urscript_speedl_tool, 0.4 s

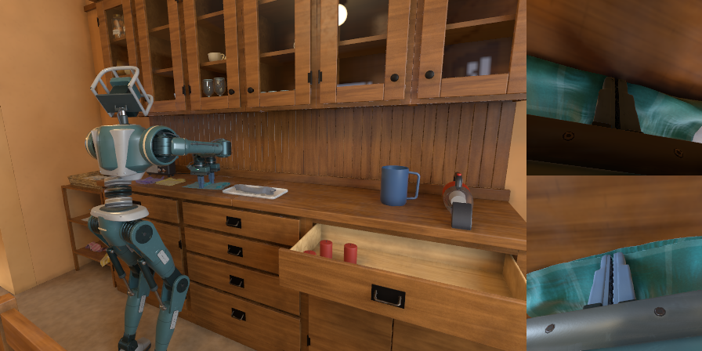R -392 400 1717, 0 100 1, -94 0 35, 2. L -348 401 1833, 0 100 0, 94 0 -35, 2. Base. Camera 599, -1 20 98, 100 3 0

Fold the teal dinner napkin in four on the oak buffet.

speedl(in_tool([-0.005, -0.002, -0.010, 0.00, 0.00, 0.00]), a=5) # right
rq_move(251) # right
speedl(in_tool([0.001, 0.001, 0.000, 0.00, 0.00, 0.00]), a=5) # left
rq_move(252) # left
set_base([0.000, 0.000, 0.000])
